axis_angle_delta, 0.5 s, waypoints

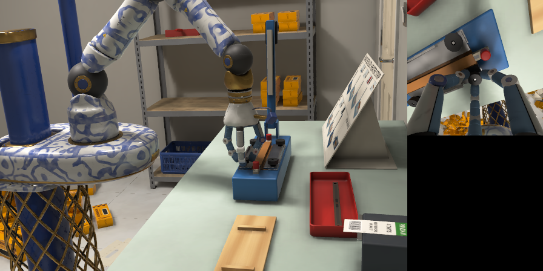R 519 -84 960, 1 1 -100, -82 -57 -1, 24, tips 0 -20 147, 17 10 147, -18 10 146. Base. Camera 764 -1236 1367, -28 92 -28, 96 27 -7

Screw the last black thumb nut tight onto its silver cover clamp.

position: -0.1 0.0 0.4; rotation: -0.01 0.00 1.00 67.6; gripper: 2.9; thumb: 0.0 -0.2 -0.1; index: 0.2 0.1 -0.1; middle: -0.2 0.1 -0.1
base: 0.0 0.0 0.0
